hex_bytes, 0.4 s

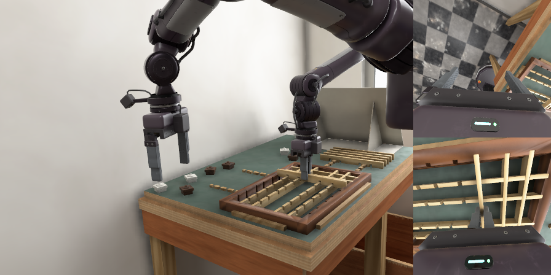R 287 396 1107, -3 100 -4, 68 5 74, 7. L -93 226 750, 0 100 0, 41 0 91, 110. Base. Camera 462, -2 22 98, 100 8 0

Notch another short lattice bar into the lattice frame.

7FB7FA8167878027FEFFD800800800800800800000800800800
